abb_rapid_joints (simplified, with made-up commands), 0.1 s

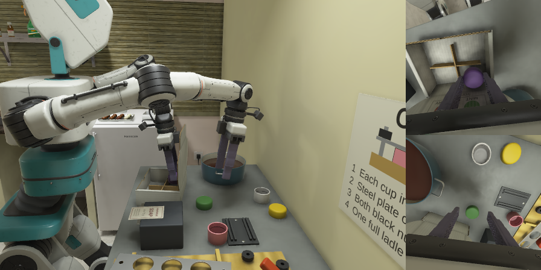R joints 110 15 -121 54 -54 90 33, 557 -161 949, -17 0 -98, -3 -100 1, 74. L joints 113 8 -115 104 -81 62 -105, 417 -16 882, 16 -5 -99, 28 96 0, 51. Torso joints 318. Base. Camera 305 -942 1306, 22 93 -28, 97 -22 2
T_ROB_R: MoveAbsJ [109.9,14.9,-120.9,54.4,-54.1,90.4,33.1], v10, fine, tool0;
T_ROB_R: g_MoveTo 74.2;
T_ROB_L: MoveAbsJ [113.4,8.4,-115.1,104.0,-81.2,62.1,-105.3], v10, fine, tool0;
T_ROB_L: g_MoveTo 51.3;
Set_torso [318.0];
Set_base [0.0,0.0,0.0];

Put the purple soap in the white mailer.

T_ROB_L: MoveAbsJ [111.2,7.7,-117.0,104.0,-84.2,60.2,-103.6], v200, fine, tool0;
T_ROB_L: g_MoveTo 39.6;
Set_base [-0.1,0.0,0.0];
